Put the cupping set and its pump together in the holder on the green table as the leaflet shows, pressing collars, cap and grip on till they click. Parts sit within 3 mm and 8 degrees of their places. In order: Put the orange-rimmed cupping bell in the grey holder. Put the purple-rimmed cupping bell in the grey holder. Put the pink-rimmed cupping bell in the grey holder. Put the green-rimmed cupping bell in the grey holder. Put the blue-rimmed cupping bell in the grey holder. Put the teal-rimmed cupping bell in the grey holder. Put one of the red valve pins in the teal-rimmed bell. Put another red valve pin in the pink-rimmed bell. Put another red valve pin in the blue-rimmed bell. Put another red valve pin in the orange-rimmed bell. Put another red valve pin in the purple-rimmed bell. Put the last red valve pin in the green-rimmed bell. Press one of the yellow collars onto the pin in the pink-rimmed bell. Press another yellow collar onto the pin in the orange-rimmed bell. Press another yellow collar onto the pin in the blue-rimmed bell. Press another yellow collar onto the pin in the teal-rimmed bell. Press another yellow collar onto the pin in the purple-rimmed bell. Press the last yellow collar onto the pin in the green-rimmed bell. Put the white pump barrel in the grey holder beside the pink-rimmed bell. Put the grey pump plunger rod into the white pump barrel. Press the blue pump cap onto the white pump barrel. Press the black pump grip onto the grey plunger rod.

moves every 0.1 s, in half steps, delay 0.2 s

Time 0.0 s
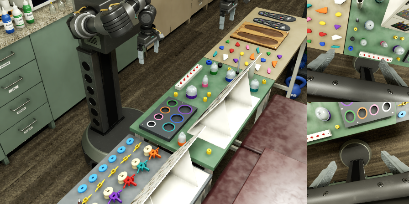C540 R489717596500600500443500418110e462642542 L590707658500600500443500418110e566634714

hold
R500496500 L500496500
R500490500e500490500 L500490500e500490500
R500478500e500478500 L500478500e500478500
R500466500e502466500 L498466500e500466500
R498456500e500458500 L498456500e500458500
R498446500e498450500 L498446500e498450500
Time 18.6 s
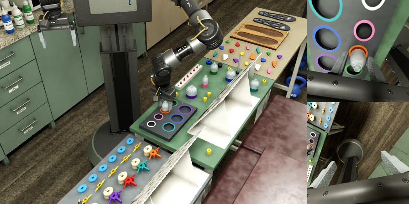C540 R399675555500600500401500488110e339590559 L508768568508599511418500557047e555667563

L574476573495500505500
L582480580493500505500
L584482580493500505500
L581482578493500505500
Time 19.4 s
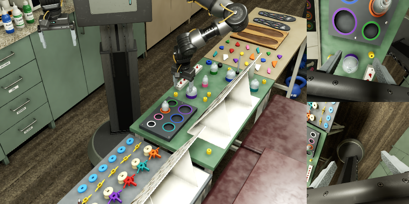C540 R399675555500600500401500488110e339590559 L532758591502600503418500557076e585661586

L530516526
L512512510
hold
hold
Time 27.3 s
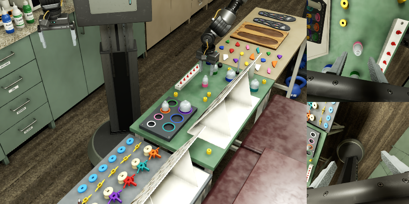C540 R399675555500600500401500488110e339590559 L563759622500600500418500557051e607649645

L500566500
L498562502
L498552502
L498534500
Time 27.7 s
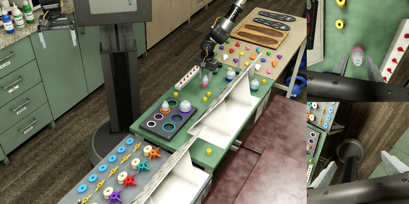C540 R399675555500600500401500488110e339590559 L562772622500600500418500557041e605656637

L500518500
hold
hold
hold
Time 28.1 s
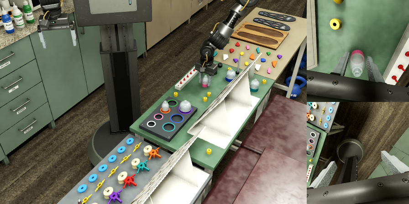C540 R399675555500600500401500488110e339590559 L562777622500600500418500557041e605659635

L500498500500500500479
hold
hold
hold
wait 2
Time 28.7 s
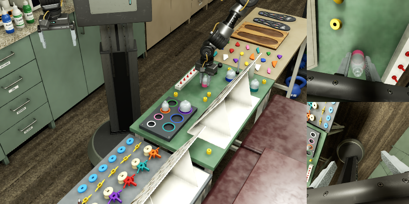C540 R399675555500600500401500488110e339590559 L562776622500600500418500557032e605659635

L498486500
L498458498
L490426487
L473406472
L454404453500498500500
L437416435
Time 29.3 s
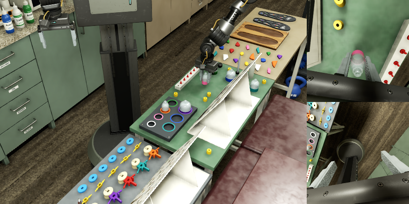C540 R400675555500600500401500488110e339590559 L562770621500600500418500557032e606655638

L428436418
L421454409
L416468406e441518319
L410480407e423512318
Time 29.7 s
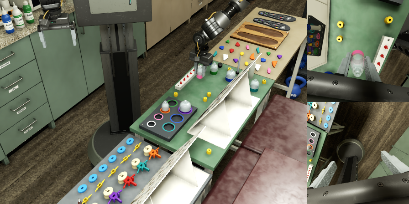C540 R399675555500600500401500488110e340590559 L550753609499600500418499557032e603656619

L410488407
L410494407
L410496405
L412500407e401486386
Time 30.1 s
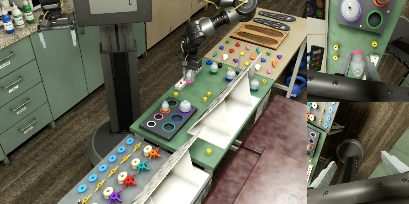C540 R399675555500600500401500488110e340590559 L535749593499600500418499557032e592657595

L412502407498500500500e399478397
L413506409e403484412
L416516414e412502433
L422528419
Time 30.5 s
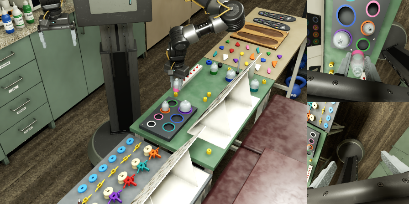C540 R400675555500600500401500488110e340590559 L517749574500600500418500557032e570655569

L434544429
L447558444
L461568460
L478570477
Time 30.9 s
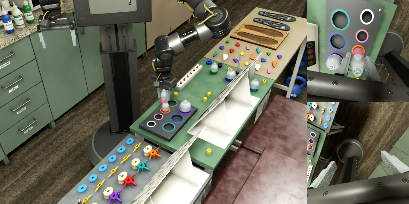C540 R399675555500600500401500488110e339590559 L504754561500600500418500557032e558658562

L491554491
L500530500
hold
hold
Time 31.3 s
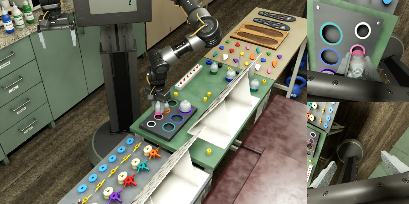C540 R399675555500600500401500488110e339590559 L498766555500600500418500557032e551667561

hold
L500512500
L500524498
L500530500
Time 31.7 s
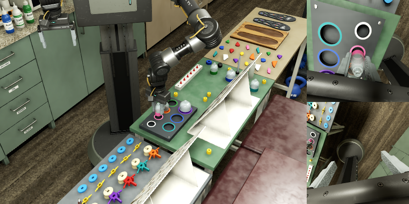C540 R399675555500600500401500488110e339590559 L499768555499600500418500557032e551668561

L500524500
L500520502
L500518500
hold
